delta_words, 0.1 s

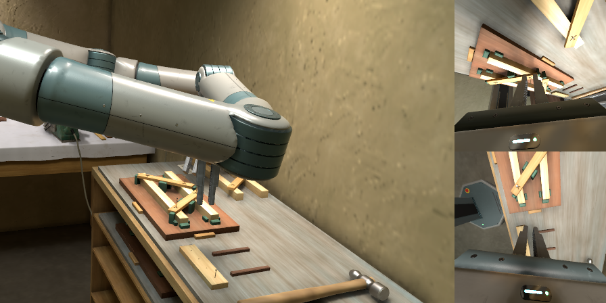R -6 454 1150, 0 100 1, 99 0 16, 14. L -54 494 1450, -19 80 -57, 95 0 -32, 16. Base. Camera 582, 3 29 96, 100 -9 0

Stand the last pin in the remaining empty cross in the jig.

R right 17 down 2 near 75 ccw 8 L right 0 B500500500
